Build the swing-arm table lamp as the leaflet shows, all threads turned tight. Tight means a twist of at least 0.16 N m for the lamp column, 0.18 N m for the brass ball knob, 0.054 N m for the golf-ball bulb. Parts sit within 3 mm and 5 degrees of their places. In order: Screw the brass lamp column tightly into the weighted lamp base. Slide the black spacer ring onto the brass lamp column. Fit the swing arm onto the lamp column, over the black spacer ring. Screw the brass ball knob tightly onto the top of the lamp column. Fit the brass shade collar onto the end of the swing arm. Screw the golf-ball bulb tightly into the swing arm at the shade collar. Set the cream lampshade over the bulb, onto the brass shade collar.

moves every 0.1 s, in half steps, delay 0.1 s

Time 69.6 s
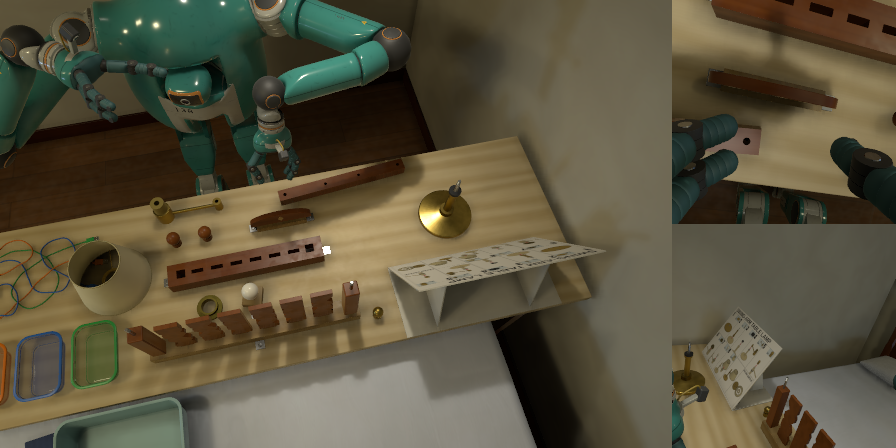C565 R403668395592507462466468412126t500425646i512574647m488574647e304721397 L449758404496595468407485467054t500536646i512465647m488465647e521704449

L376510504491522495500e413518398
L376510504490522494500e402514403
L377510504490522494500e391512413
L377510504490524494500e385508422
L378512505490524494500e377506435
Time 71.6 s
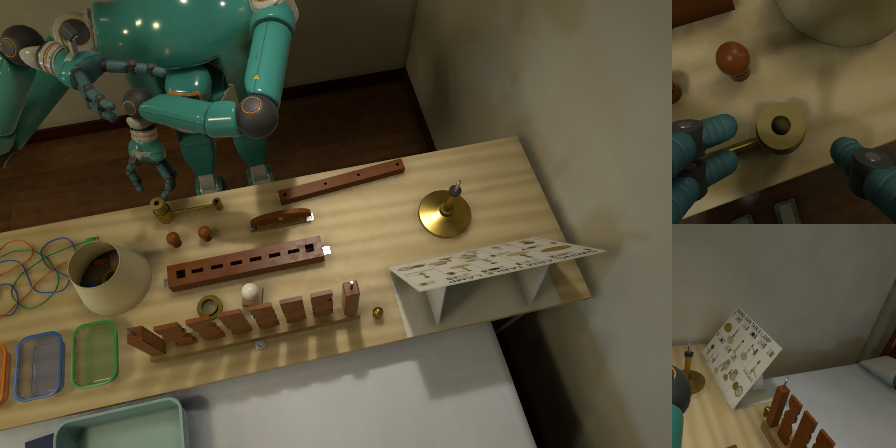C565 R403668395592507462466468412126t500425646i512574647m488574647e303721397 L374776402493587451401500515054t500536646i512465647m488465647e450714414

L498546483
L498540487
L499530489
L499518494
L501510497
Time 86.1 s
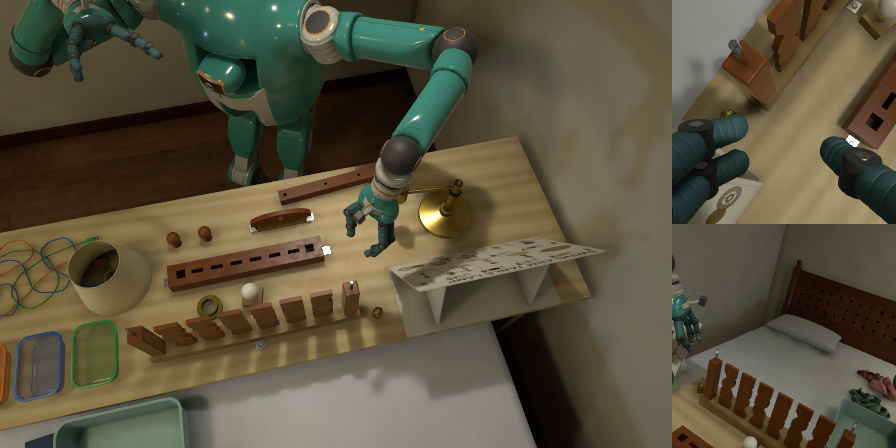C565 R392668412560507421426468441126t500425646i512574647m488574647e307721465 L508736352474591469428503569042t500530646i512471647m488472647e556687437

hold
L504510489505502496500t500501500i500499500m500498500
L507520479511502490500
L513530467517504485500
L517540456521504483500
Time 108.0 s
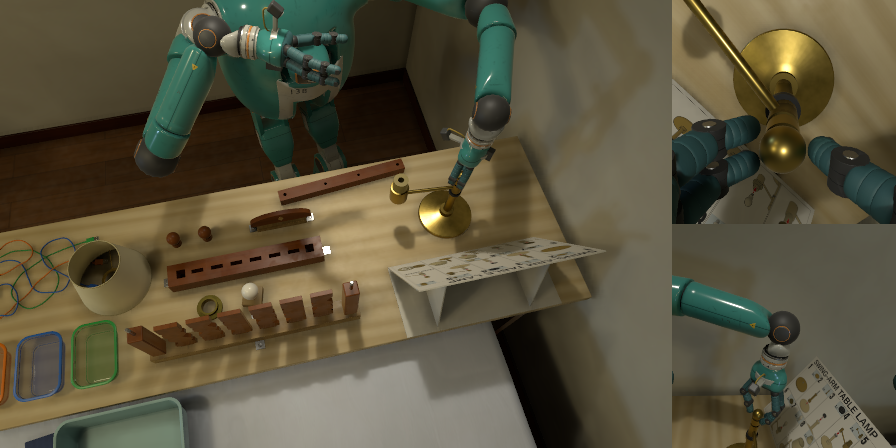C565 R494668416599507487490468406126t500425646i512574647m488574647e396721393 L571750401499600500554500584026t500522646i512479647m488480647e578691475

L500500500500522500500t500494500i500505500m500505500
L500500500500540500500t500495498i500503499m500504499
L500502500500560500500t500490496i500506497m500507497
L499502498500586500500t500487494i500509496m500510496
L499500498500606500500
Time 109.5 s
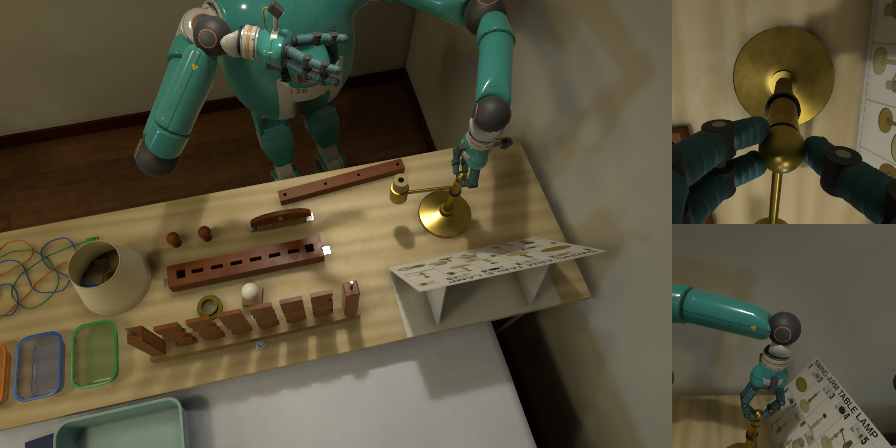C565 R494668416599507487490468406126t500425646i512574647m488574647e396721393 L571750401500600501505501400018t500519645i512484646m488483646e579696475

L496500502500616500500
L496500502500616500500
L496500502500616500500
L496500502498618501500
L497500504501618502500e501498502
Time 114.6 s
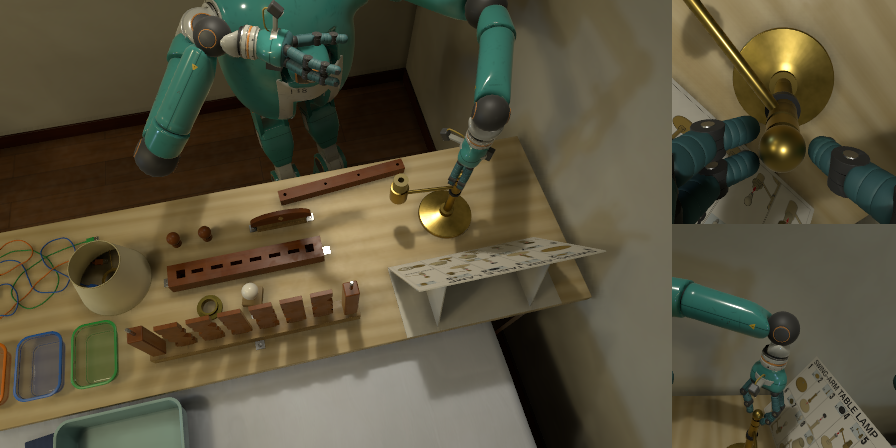C565 R494668416599507487490468406126t500425646i512574647m488574647e396721394 L571750401500600500554500584028t500523645i512478646m488478647e578692476

L500500500500512500500t500495500m500505500
L500500500500522500500t500500499i500504500m500505500
L500502500500540500500t500501500i500504501m500500499
L500502500500560500500t500499499i500501500m500501499
L500502500500586500500t500493498i500502499m500504499
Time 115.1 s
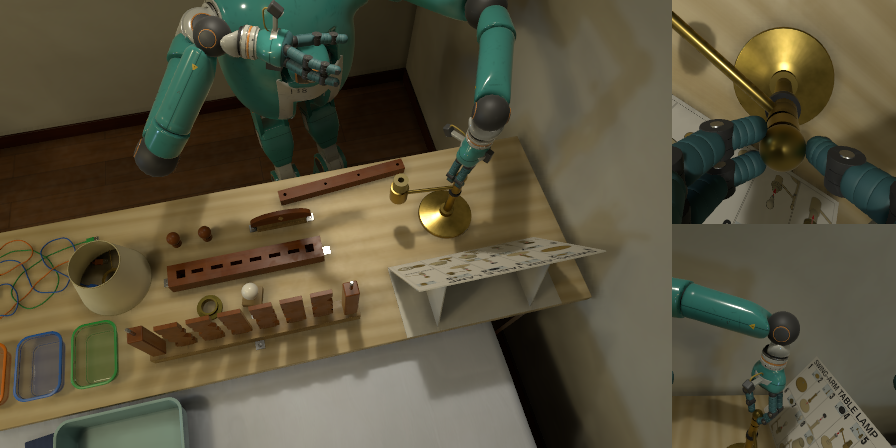C565 R494668416599507487490468406126t500425646i512574647m488574647e396721394 L571750401500600500577500564022t500521646i512482647m488482646e578693476

L500500500500606500500t500488496i500505497m500508498
L499500498500614500500t500489497
L499500498500616500500i500505498
L499500498500618500500
L497500499500618500500t500489496i500506498m500509497
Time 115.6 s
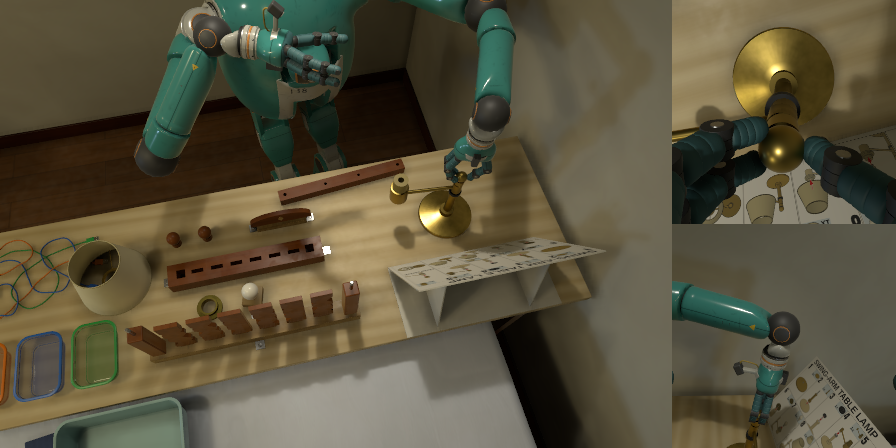C565 R494668416599507487490468406126t500425646i512574647m488574647e396721394 L571750401500600500597500477019t500519645i512483646m488483647e579694475

L497500499500618500500t500488496i500507498m500510497
L497500499500618500500t500487495i500508497e499498498
L497500499500616500500
L497500499500616500500
L497500499500618500500i500507498
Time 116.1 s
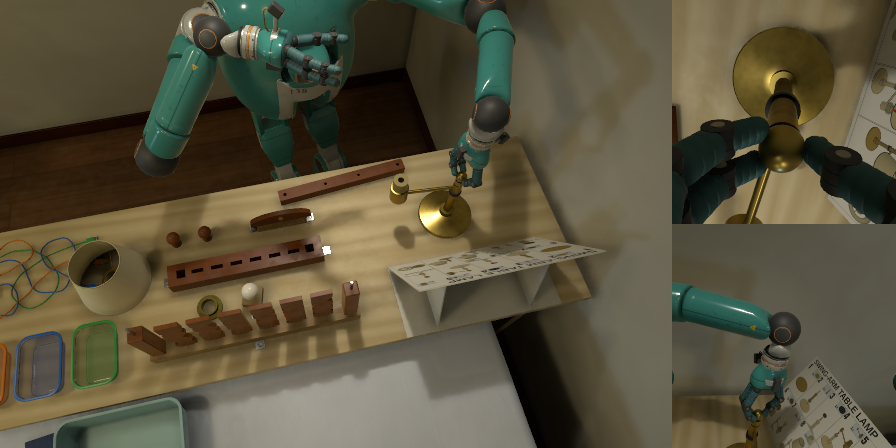C565 R494668416599507487490468406126t500425646i512574647m488574647e396721393 L571750401500600500515500401018t500519645i512483646m488483647e579696475

L496500502500618500500
L496500502500616500500
L496500502500616500500
L496500502500616500500
L499500503501616502500
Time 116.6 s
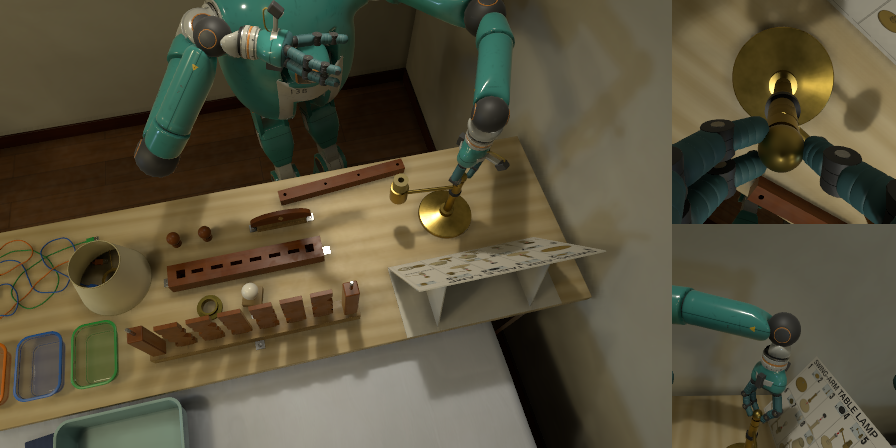C565 R494668416599507487490468406126t500425646i512574647m488574647e396721393 L571750401500600500426500432018t500518645i512483646m488483647e579697475

L499500503501618502500
L499500503500618500500
L499500503498616501500
L499500503498616501500
L501502502500616500500
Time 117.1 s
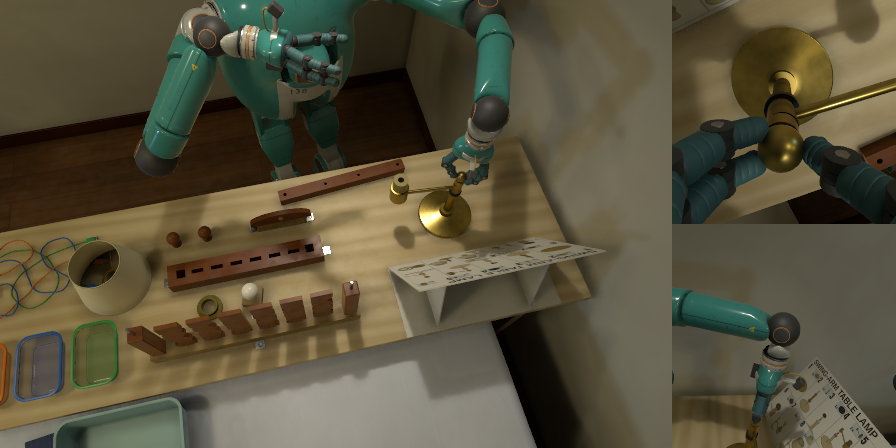C565 R494668416599507487490468406126t500425646i512574647m488574647e396721393 L571750401500600500410500543018t500518645i512483646m488483647e579699475

L501502502500618500500
L501500502500618500500
L501500502500610500500
L501500502500568500500
L500500500500524500500
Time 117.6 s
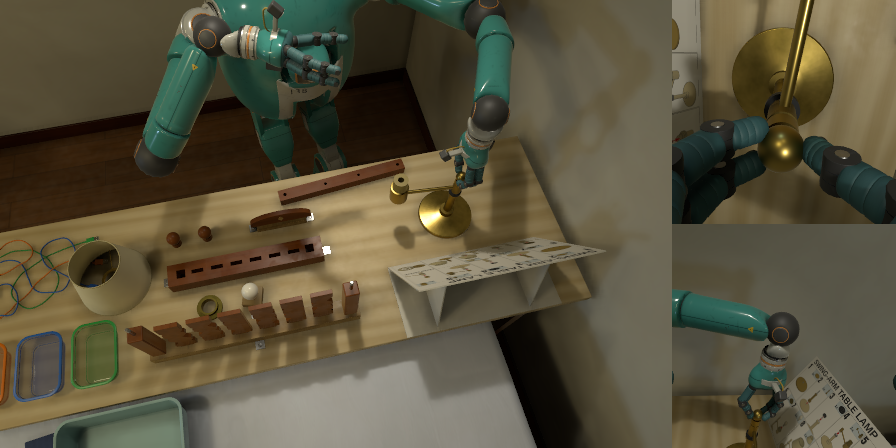C565 R494668416599507487490468406126t500425646i512574647m488574647e396721393 L571750402500600500479500598018t500518645i512483646m488483647e580700475

hold
hold
Lt500491497i500506498m500508497
L500500500501494502500t500497499i500502499m500503499
L500500500501476502500t500501500i500499500m500499500
L500502500500454500500t500502500i500498500m500498500
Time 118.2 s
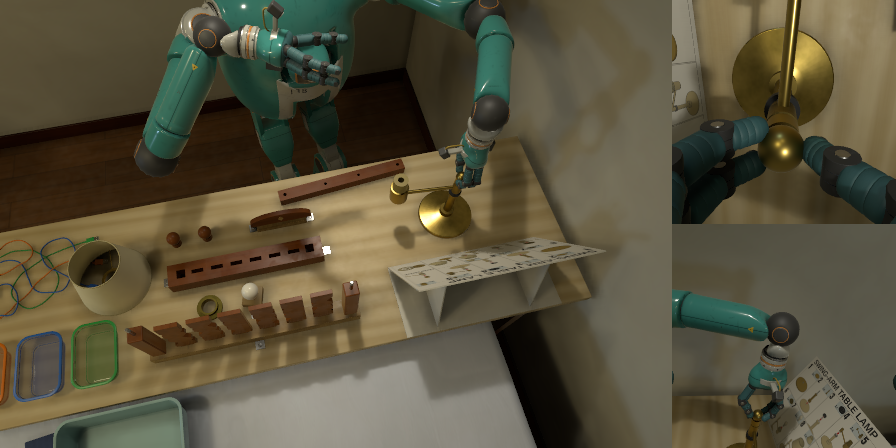C565 R494668416599507487490468406126t500425646i512574647m488574647e396721393 L571750402499600500480500598020t500519645i512483646m488482647e580700475

L500502500502422499500t500503500i500497500m500497500
L500500500502394499500t500503500i500497500m500497500e498490501
L497500499500382500500i500497500
L497498499500382500500i500499500m500498500
L500500500500382500500i500499500
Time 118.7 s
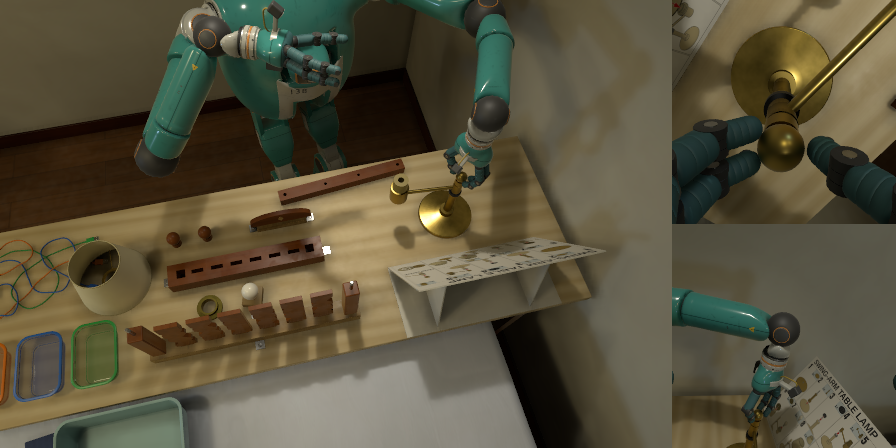C565 R494668416599507487490468406126t500425646i512574647m488574647e396721393 L571750401500600500419499558027t500523645i512479646m488478647e579698475

L501500497500380500500
L501500497500380500500
L500500500502380499500
L500500500502380499500i500499500
L499500498500380500500
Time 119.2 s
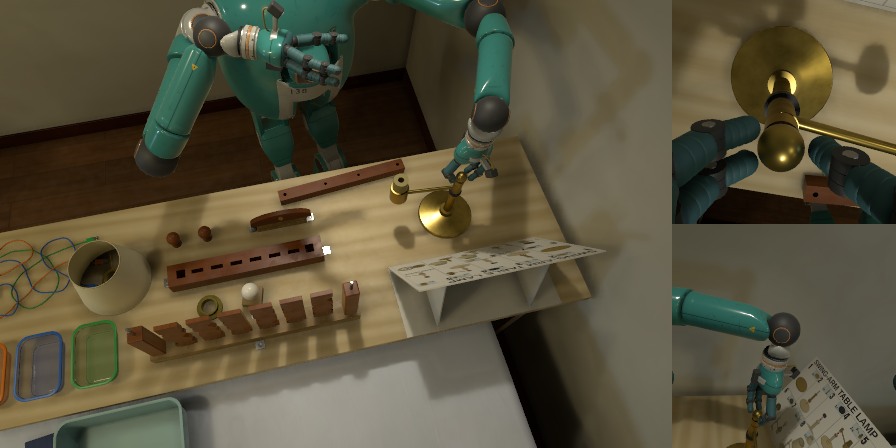C565 R494668416599507487490468406126t500425646i512574647m488574647e396721393 L571750401500600501417500444028t500523645i512478646m488477647e579697475

L501500497500380500500
L502500499500380500500
L500500500500382500500e498488501
L503500501502382499500
L503498501502380499500
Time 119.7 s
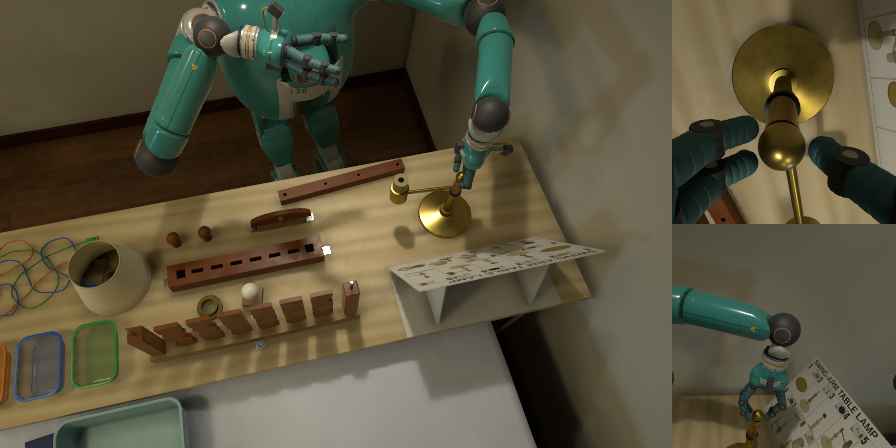C565 R494668416599507487490468406126t500425646i512574647m488574647e396721393 L571750401500600500503500400029t500523645i512477646m488477647e579696475

L501502502500380500500
L500500500500382500500
L501500502500380500500
L500500500500380500500
L501500502500380500500
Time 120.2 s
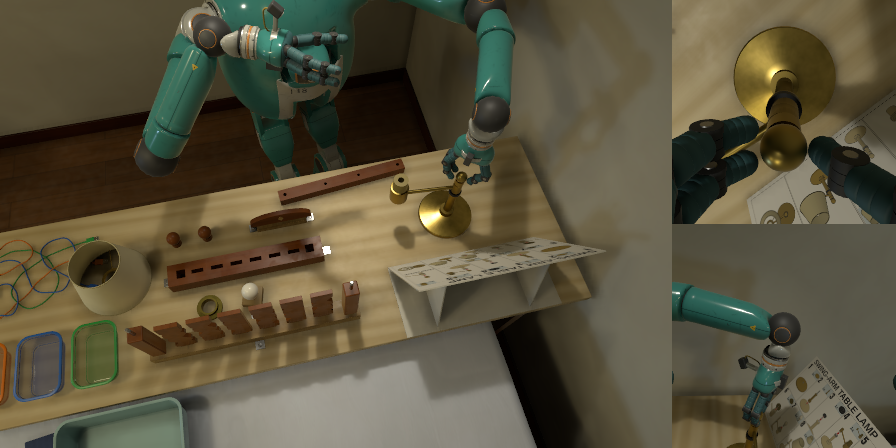C565 R494668416599507487490468406126t500425646i512574647m488574647e396721394 L571750401500600500591500458029t500523645i512477646m488477647e579695475

L501500502500380500500
L501500502502380499500
L498500501502380499500
L497500499500388500500
L498500501500430500500
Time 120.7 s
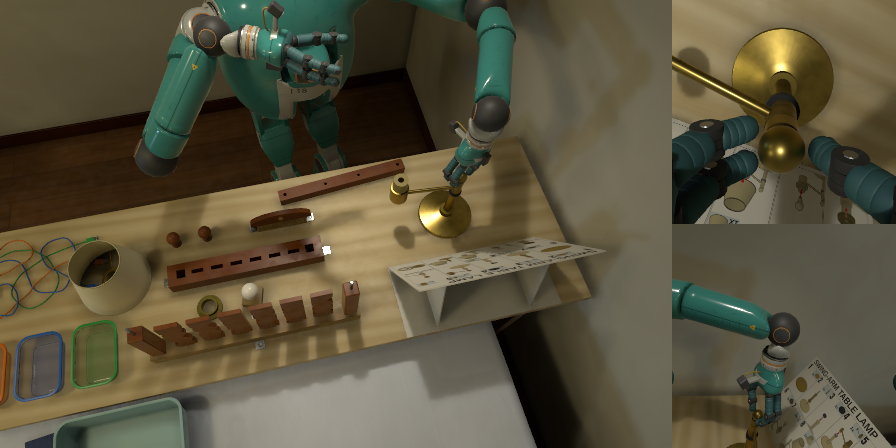C565 R494668416599507487490468406126t500425646i512574647m488574647e396721394 L571750401500600501578500563029t500523645i512477646m488477647e578693475

L501500502500474500500
hold
hold
L499500498500502500500t500496500i500503500m500505500
L499500498500506500500t500495500i500504500m500506500
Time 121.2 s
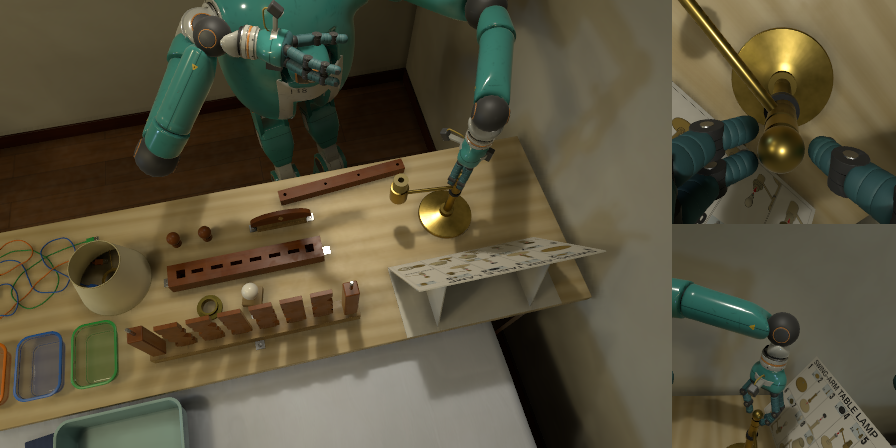C565 R494668416599507487490468406126t500425646i512574647m488574647e396721394 L571750402500600500555500584029t500523645i512477646m488477647e578692476

L500500500500514500500t500495500i500504500
L500500500500522500500t500501500i500504501m500505500
L500500500500540500500i500504500m500501499
L500500500500560500500t500498499i500500499m500502499
L500502500501586502500t500492498i500503498m500505498
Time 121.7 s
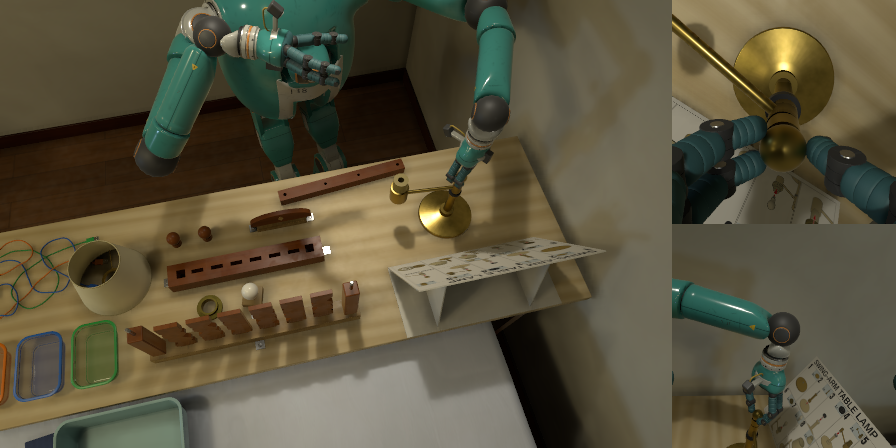C565 R494668416599507487490468406126t500425646i512574647m488574647e396721394 L571750401500600500578500563022t500521646i512482647m488482647e578693475

L502500499500606500500t500488496i500506498m500509497
L500500500500614500500
L499500498500616500500e500500500
L499500498500616500500t500491497
L499500498498616501500
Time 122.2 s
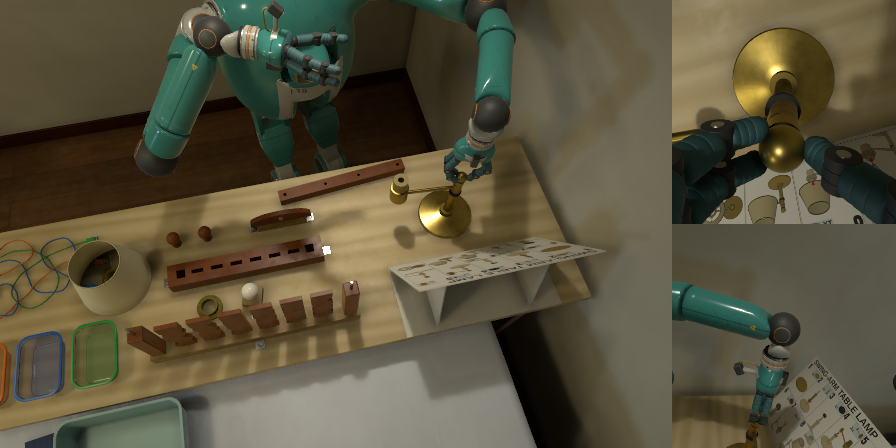C565 R494668416599507487490468406126t500425646i512574647m488574647e396721393 L571750401500600500594500466019t500519645i512483646m488483646e579694475

L499500498500616500500t500489496i500506498m500509497
L497500499500618500500t500491497i500505498m500508497
L497500499500618500500
L497500499500616500500t500490496
L497500499500616500500t500489496i500506498m500509497
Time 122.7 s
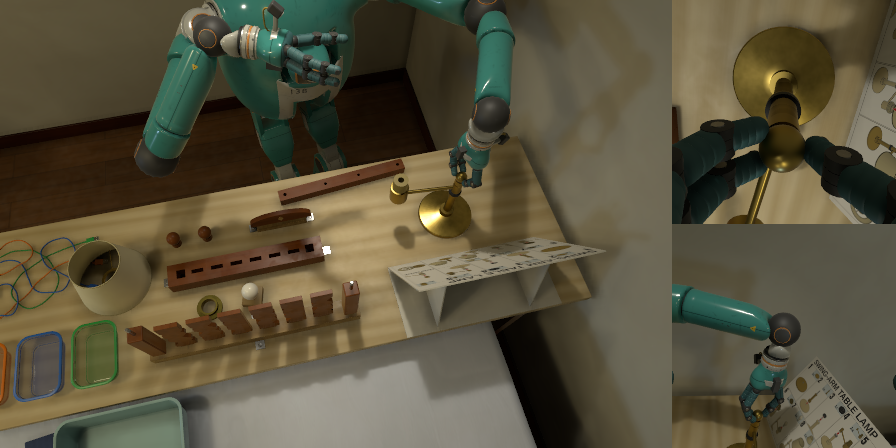C565 R494668416599507487490468406126t500425646i512574647m488574647e396721393 L571750401500600500524500403019t500519645i512483646m488483646e579696475

L498500501500616500500t500487496i500507498m500510497
L498500501498618501500t500487495i500508497m500511496
L498500501500618500500
L498500501500616500500
L498500501500616500500t500491497i500505499m500508497
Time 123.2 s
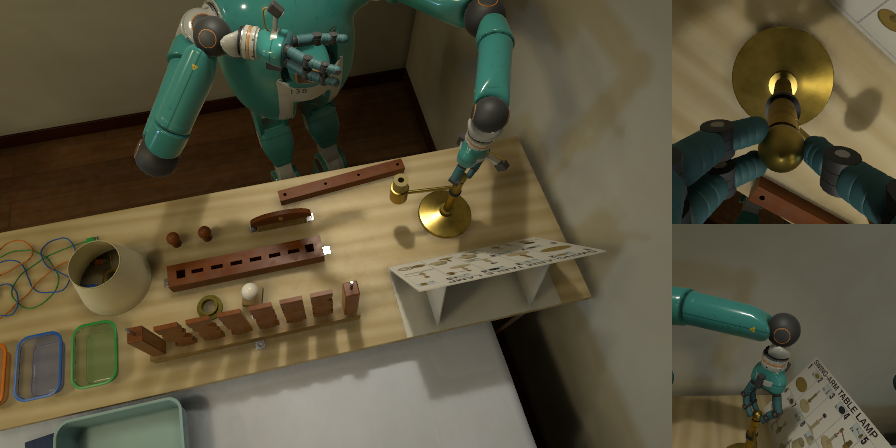C565 R494668416599507487490468406126t500425646i512574647m488574647e396721393 L571750401500600500419500441018t500518645i512483646m488483646e579698475

L499500503500616500500
L499500503500618500500
L499500503501618502500
L499502503501616502500m500509497
L501502502500616500500
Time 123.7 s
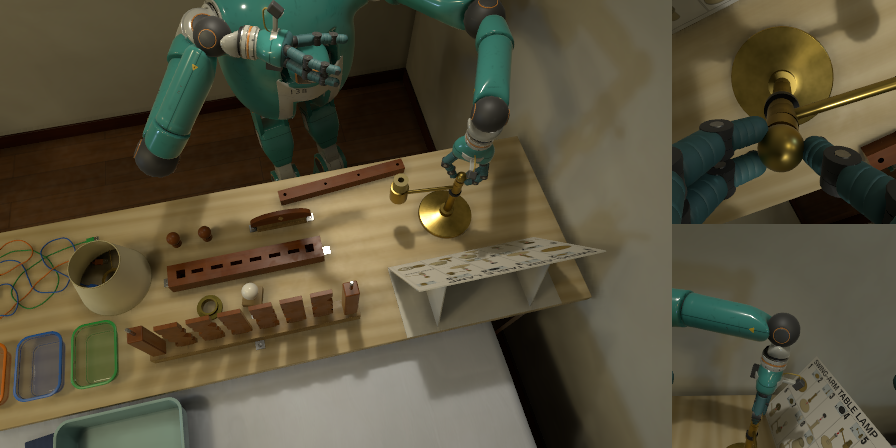C565 R494668416599507487490468406126t500425646i512574647m488574647e396721393 L571750401500600500410500544019t500518645i512483646m488483647e579699475

L501500502500616500500
L501500502500616500500e501496502
L501502502500608500500
L500500500500570500500
L500500500
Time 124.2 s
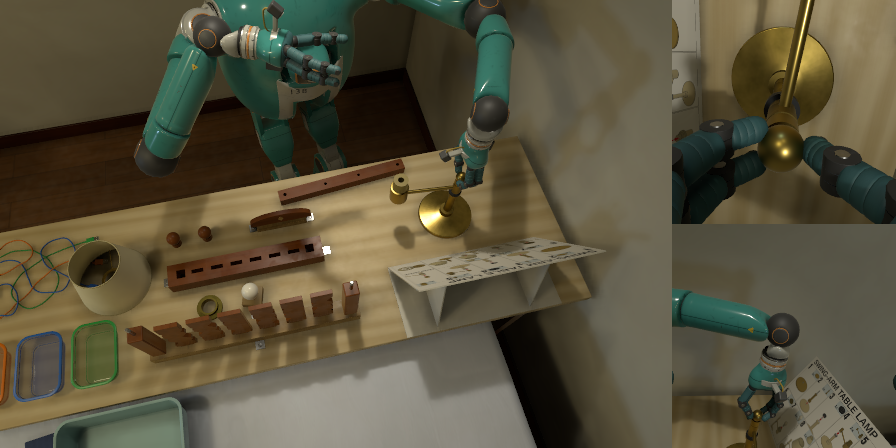C565 R494668416599507487490468406126t500425646i512574647m488574647e396721393 L571750402500600500483500598019t500518645i512483646m488483647e580699475

hold
hold
L498500501501498502500t500496499i500503499m500505499
L498500501501494502500t500499500i500500501m500501500
L498502501500476500500t500501500i500498500m500499500
L498502501500454500500t500503500i500497500m500497500
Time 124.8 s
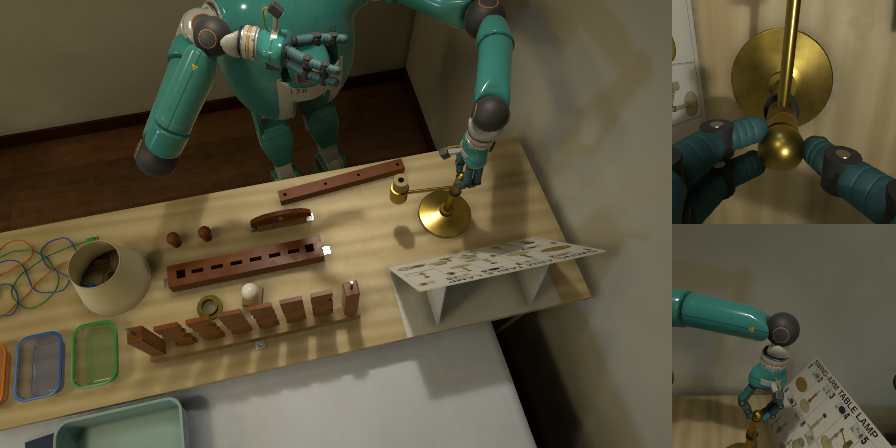C565 R494668416599507487490468406126t500425646i512574647m488574647e396721393 L571750402499600500482499598020t500519646i512482646m488482647e579699475

L498502501500422500500t500504500i500496500m500497500
L500500500500396500500i500497500
L500498500500384500500m500499499
L502498499500380500500m500500499
L501500497502380499500
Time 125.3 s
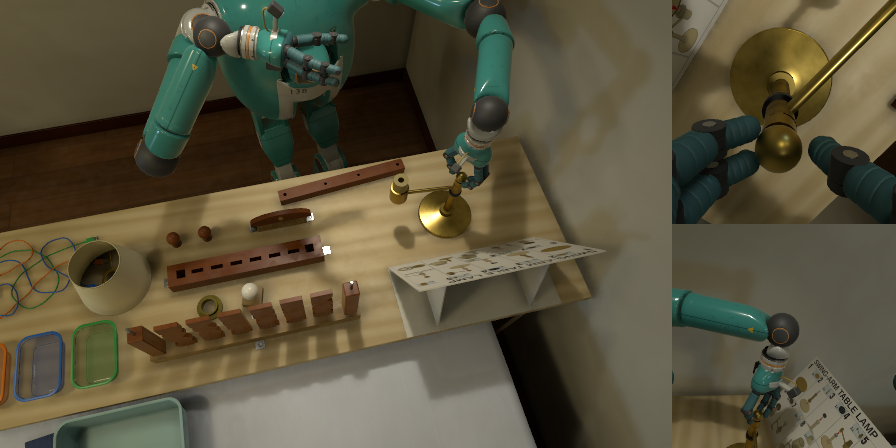C565 R494668416599507487490468406126t500425646i512574647m488574647e396721393 L570750402499600500419500559028t500523646i512478647m488478647e580699475

L499500498502380499500
L499500498500380500500
L501500497500380500500
L502500499500380500500m500499500
L500500500500380500500e498488501
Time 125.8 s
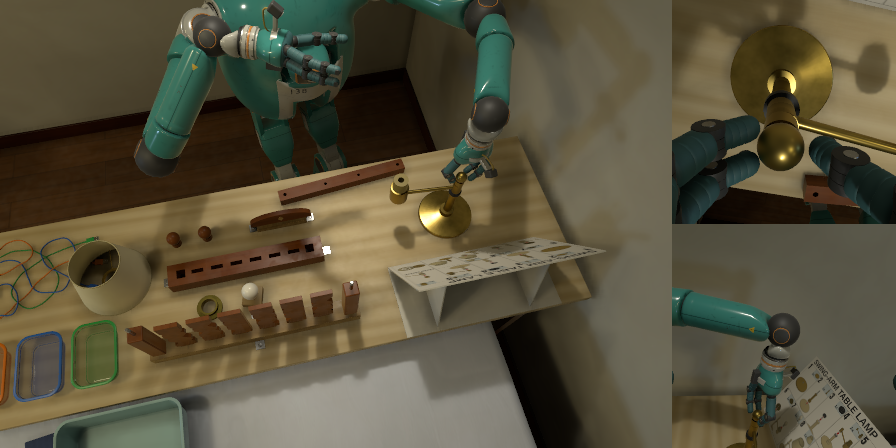C565 R494668416599507487490468406126t500425646i512574647m488574647e396721393 L571751401499600500417500444028t500523646i512478647m488478646e579698475

L500500500502380499500
L502498499502380499500
L502502499500382500500
L502500499500382500500
L501500502500380500500
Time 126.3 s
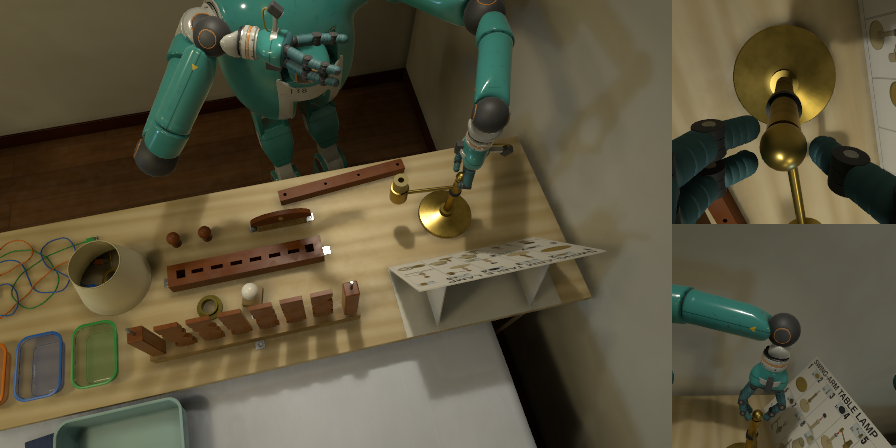C565 R494668416599507487490468406126t500425646i512574647m488574647e396721394 L571750401500600500513500401029t500523646i512478647m488477646e579696475

L500500500500380500500
L500500500500380500500
L500500500502380499500
L503500501502380499500
L501500502500382500500
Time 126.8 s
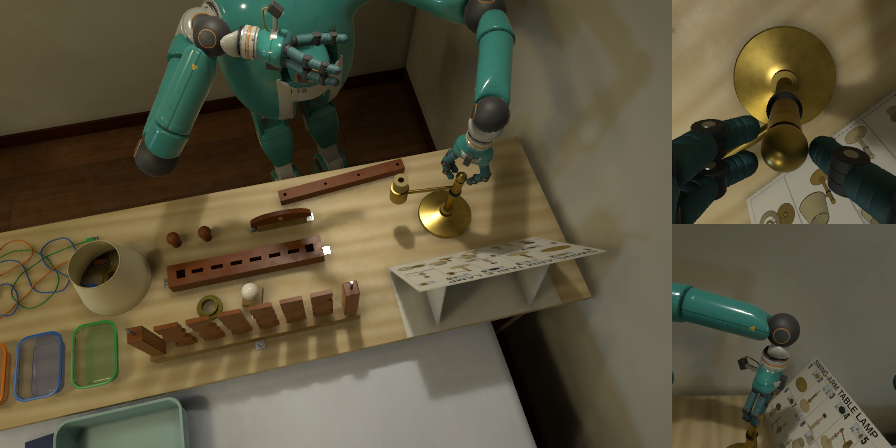C565 R494668416599507487490468406126t500425646i512574647m488574647e396721394 L571751401500600500591500458029t500523646i512478647m488477646e579695475

L501500502500380500500
L500500500500380500500
L498500501500380500500e498486501
L498500501500388500500
L500498500500430500500
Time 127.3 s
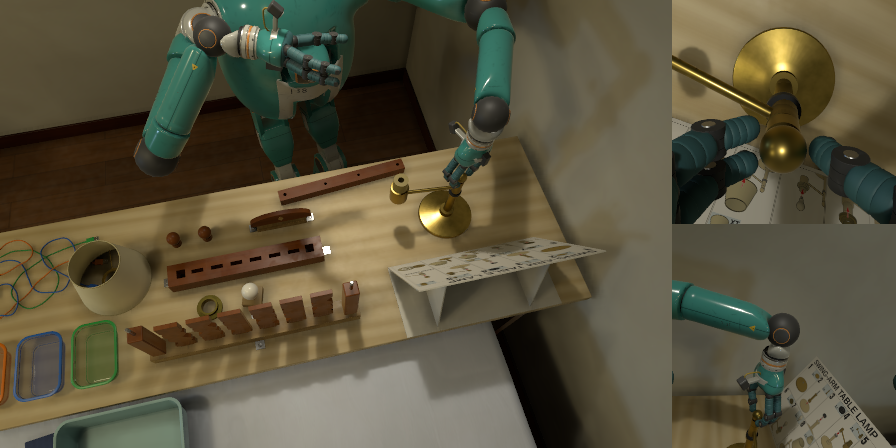C565 R494668416599507487490468406126t500425646i512574647m488574647e396721393 L571751401500600500571500570029t500523646i512478647m488477646e578692476

L500500500500474500500
hold
hold
L500500500500504500500t500495500i500504500m500504500
L500500500500506500500t500494500i500505500
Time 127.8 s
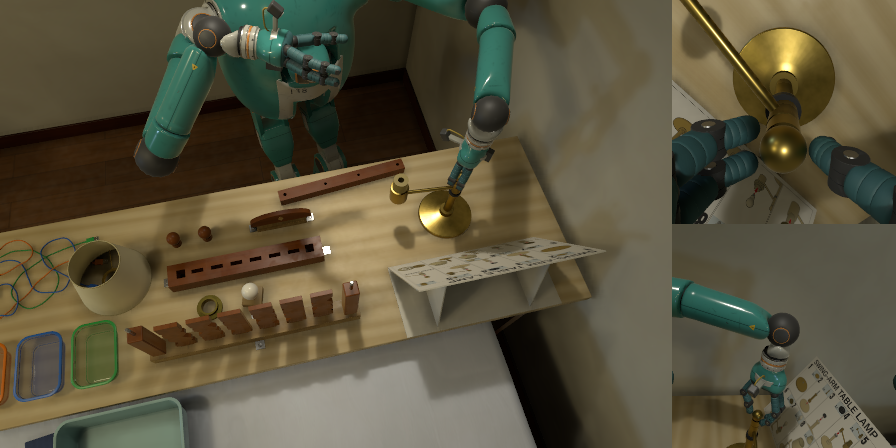C565 R494668416599507487490468406126t500425646i512574647m488574647e396721393 L571750401500600500555500584029t500523646i512478647m488477646e578692476

L500500500500512500500t500494500i500505500m500504500
L500500500500522500500t500500499i500505500m500504500
L500500500500540500500i500501500m500504500
L502502499500560500500t500492497i500504498m500503499
L502502499500584500500t500480493i500511495m500510496
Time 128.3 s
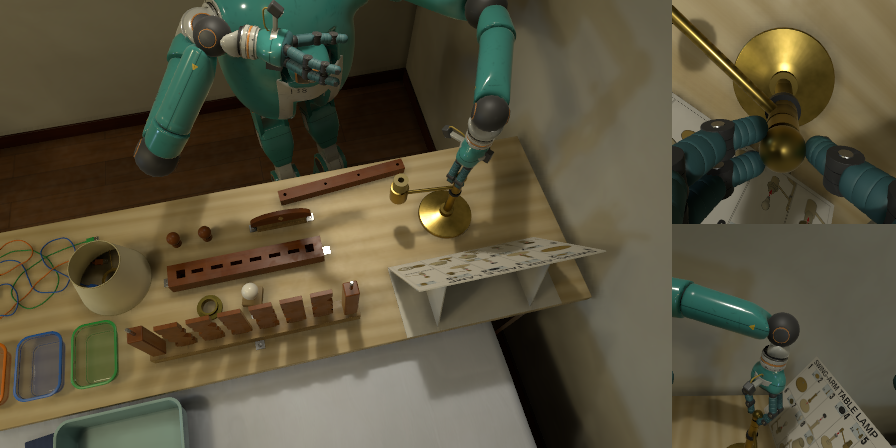C565 R494668416599507487490468406126t500425646i512574647m488574647e396721393 L571750401500600500573500568022t500521645i512483647m488482647e578693476

L500502500500602500500t500477491i500516494m500513495
L499500498500612500500
L496500497500614500500t500477490i500518493m500516494
L497500499500614500500t500475488i500520492m500518493
L497500499500612500500t500473486i500522490m500520491
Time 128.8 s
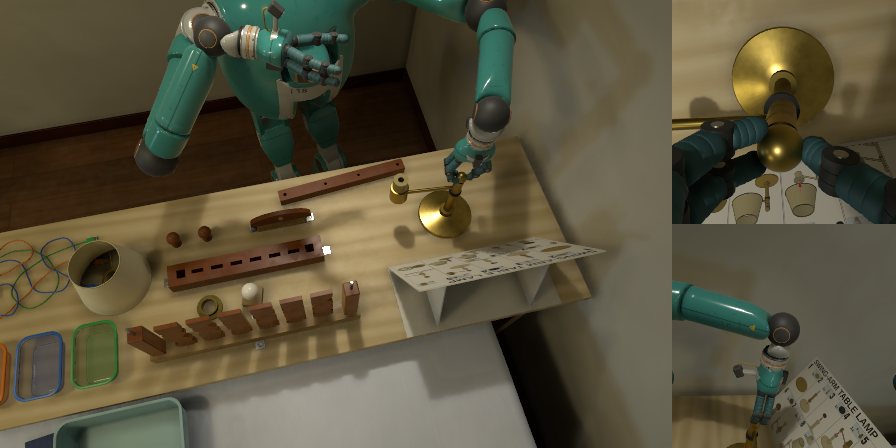C565 R494668416599507487490468406126t500425646i512574647m488574647e396721393 L571751401500600500599500489017t500517645i512483646m488483646e579694475

L497500499500614500500
L496500500500614500500
L496500500500614500500m500519492
L496500502500614500500
L496502502500612500500
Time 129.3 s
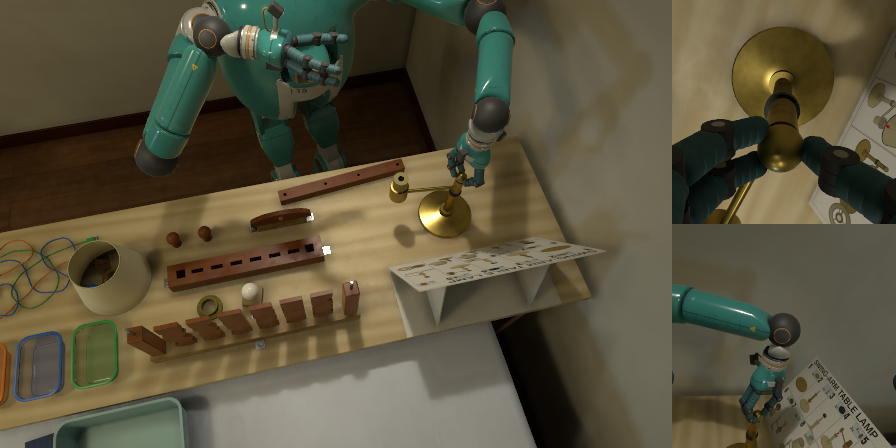C565 R494668416599507487490468406126t500425646i512574647m488574647e396721393 L571751401500600500530500405017t500517645i512483646m488483646e579696475

L496502502500612500500
L496502502501614502500
L496502502501612502500
L497502504500592500500
L497502504500572500500
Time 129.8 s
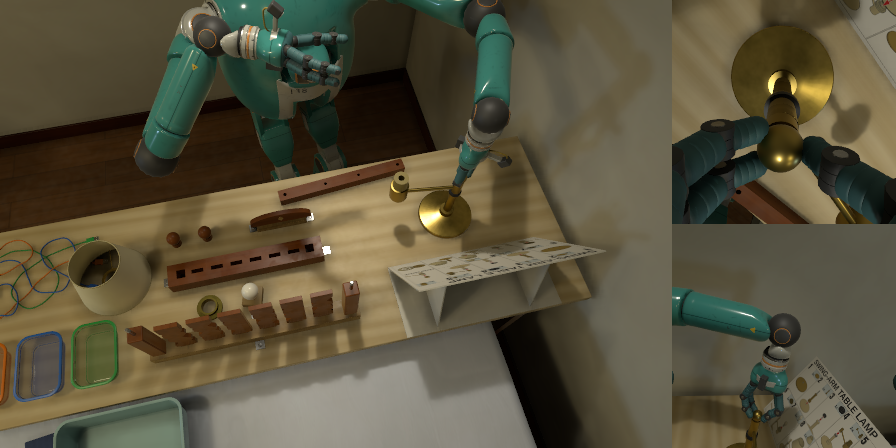C565 R494668416599507487490468406126t500425646i512574647m488574647e396721394 L571751401500600500441500419017t500517645i512483646m488483646e579698475

L497502504500564500500
L497502504500562500500
L499502503500560500500
L499502503500560500500
L499502503500562500500
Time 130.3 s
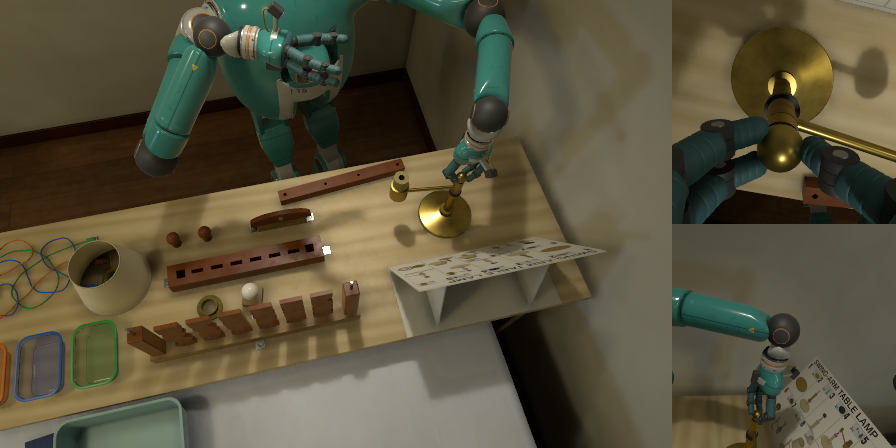C565 R494668416599507487490468406126t500425646i512574647m488574647e396721393 L571751401500600500405500468017t500517645i512483646m488483646e579698475

L499502503501562502500
L499502503501560502500
L499502503500560500500
L499502503500560500500
L501502502500562500500
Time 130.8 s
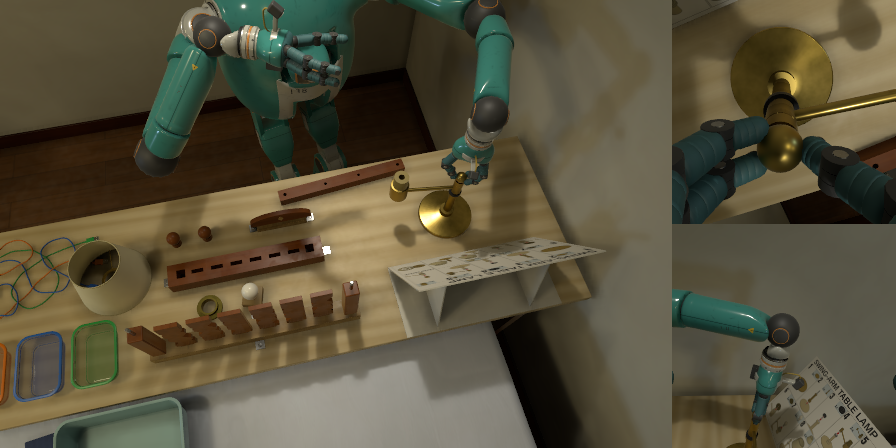C565 R494668416599507487490468406126t500425646i512574647m488574647e396721393 L571751401500600500404500530017t500517645i512483646m488483646e579699475

L501502502500562500500
L501502502500560500500e501496502
L501502502500560500500
L501502502500560500500
L501502502501560502500
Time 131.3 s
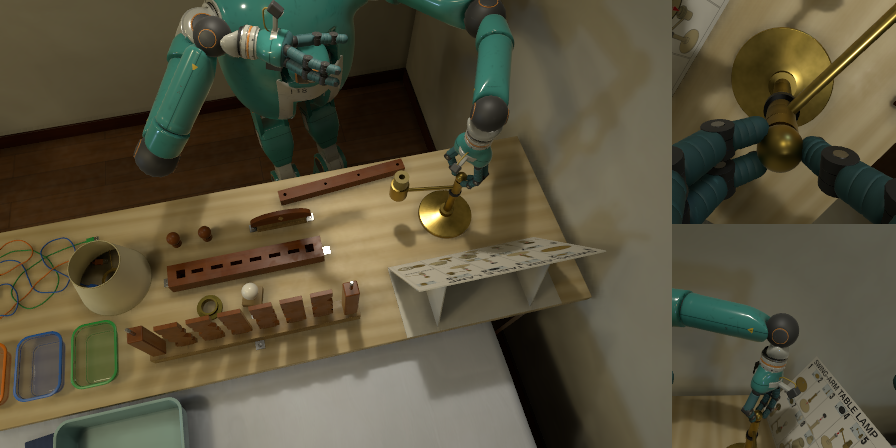C565 R494668416599507487490468406126t500425646i512574647m488574647e396721393 L571751402500600500431500572017t500517645i512483646m488483646e580699475

L501502502501558502500
L501502502500546500500
L500502500500530500500
L500502500502522499500
L500500500500496500500
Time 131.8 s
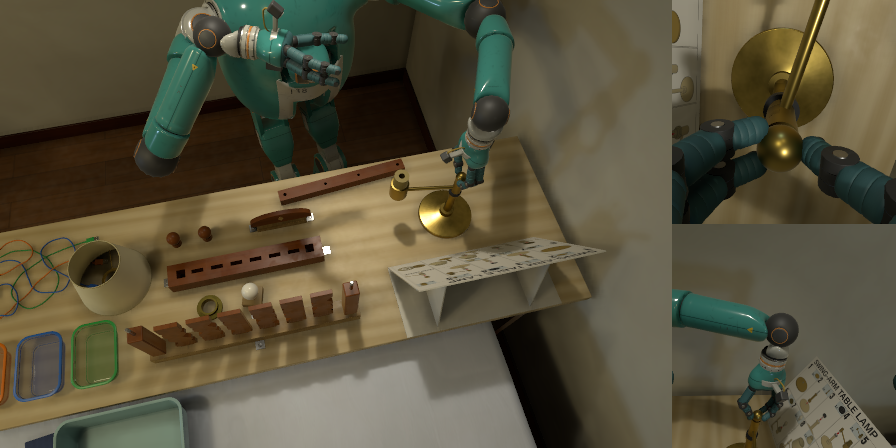C565 R494668416599507487490468406126t500425646i512574647m488574647e396721393 L571751402500600500469500595017t500517645i512483646m488483646e580699475

hold
hold
Lt500474487m500520491
hold
L500500500500504500500
L503502501500522500500
